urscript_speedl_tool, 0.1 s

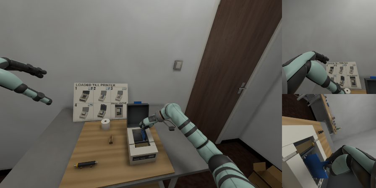R 55 438 480, -26 92 31, -94 -17 -29, 0, tips 13 34 103, 18 42 105, 3 43 105. L -221 102 231, 39 61 69, 60 40 -69, 81, tips 13 10 103, 18 -89 104, 3 -89 105. Base. Camera 1368, 4 41 91, 100 -9 0

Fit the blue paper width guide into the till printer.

speedl(in_tool([0.009, -0.003, 0.022, 0.00, 0.00, 0.00]), a=5) # right
rq_move(255) # right
set_thumb([0.000, 0.000, 0.000]) # right
set_index([0.000, 0.000, 0.000]) # right
set_middle([0.000, 0.000, 0.000]) # right
speedl(in_tool([0.000, 0.000, 0.000, 0.00, 0.00, 0.00]), a=5) # left
rq_move(0) # left
set_thumb([0.000, 0.000, 0.000]) # left
set_index([0.000, 0.000, 0.000]) # left
set_middle([0.000, 0.000, 0.000]) # left
set_base([0.000, 0.000, 0.00])
